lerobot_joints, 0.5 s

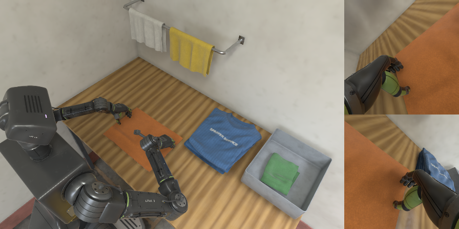R joints 45 32 -68 109 19 -81 67, 482 -90 832, 1 1 -100, 100 2 1, 58, tips 15 10 125, 21 84 125, 4 83 126, -13 84 122, -28 86 109. L joints 24 43 -37 112 25 -74 42, 479 222 832, -1 -1 -100, -100 2 1, 58, tips 15 -10 124, 21 -84 125, 4 -83 125, -13 -84 122, -28 -86 110. Torso joints 435. Base. Camera 4 -577 1924, 48 43 -76, 66 -75 0
{"right_j1.pos": 45.3, "right_j2.pos": 32.0, "right_j3.pos": -67.6, "right_j4.pos": 108.6, "right_j5.pos": 19.4, "right_j6.pos": -80.6, "right_j7.pos": 66.6, "right_grip.pos": 61, "right_thumb_x.pos": 15.3, "right_thumb_y.pos": 10.0, "right_thumb_z.pos": 124.6, "right_index_x.pos": 21.3, "right_index_y.pos": 83.6, "right_index_z.pos": 125.5, "right_middle_x.pos": 3.8, "right_middle_y.pos": 82.9, "right_middle_z.pos": 125.5, "right_ring_x.pos": -12.5, "right_ring_y.pos": 83.7, "right_ring_z.pos": 121.6, "right_little_x.pos": -27.9, "right_little_y.pos": 85.6, "right_little_z.pos": 109.2, "left_j1.pos": 23.9, "left_j2.pos": 42.8, "left_j3.pos": -36.7, "left_j4.pos": 112.4, "left_j5.pos": 25.2, "left_j6.pos": -74.2, "left_j7.pos": 42.5, "left_grip.pos": 60, "left_thumb_x.pos": 15.2, "left_thumb_y.pos": -10.4, "left_thumb_z.pos": 124.1, "left_index_x.pos": 21.3, "left_index_y.pos": -83.7, "left_index_z.pos": 125.2, "left_middle_x.pos": 3.8, "left_middle_y.pos": -83.1, "left_middle_z.pos": 125.1, "left_ring_x.pos": -12.8, "left_ring_y.pos": -83.6, "left_ring_z.pos": 121.7, "left_little_x.pos": -28.0, "left_little_y.pos": -86.4, "left_little_z.pos": 109.5, "t1.pos": 435.0, "forward.pos": 0.0, "left.pos": 0.0, "turn_left.pos": 0.0}

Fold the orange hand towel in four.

{"right_j1.pos": 44.3, "right_j2.pos": 31.9, "right_j3.pos": -67.9, "right_j4.pos": 107.5, "right_j5.pos": 18.3, "right_j6.pos": -79.2, "right_j7.pos": 66.9, "right_grip.pos": 61, "right_thumb_x.pos": 15.5, "right_thumb_y.pos": 10.2, "right_thumb_z.pos": 124.6, "right_index_x.pos": 21.4, "right_index_y.pos": 83.7, "right_index_z.pos": 125.4, "right_middle_x.pos": 3.8, "right_middle_y.pos": 82.9, "right_middle_z.pos": 125.6, "right_ring_x.pos": -12.5, "right_ring_y.pos": 84.3, "right_ring_z.pos": 121.6, "right_little_x.pos": -27.7, "right_little_y.pos": 86.3, "right_little_z.pos": 109.1, "left_j1.pos": 23.2, "left_j2.pos": 42.7, "left_j3.pos": -37.3, "left_j4.pos": 111.3, "left_j5.pos": 24.2, "left_j6.pos": -72.5, "left_j7.pos": 42.8, "left_grip.pos": 60, "left_thumb_x.pos": 15.2, "left_thumb_y.pos": -9.9, "left_thumb_z.pos": 124.1, "left_index_x.pos": 21.2, "left_index_y.pos": -83.9, "left_index_z.pos": 125.2, "left_middle_x.pos": 3.7, "left_middle_y.pos": -83.0, "left_middle_z.pos": 125.1, "left_ring_x.pos": -12.7, "left_ring_y.pos": -84.3, "left_ring_z.pos": 121.7, "left_little_x.pos": -27.9, "left_little_y.pos": -85.6, "left_little_z.pos": 109.5, "t1.pos": 435.9, "forward.pos": -0.1, "left.pos": -0.1, "turn_left.pos": 0.0}
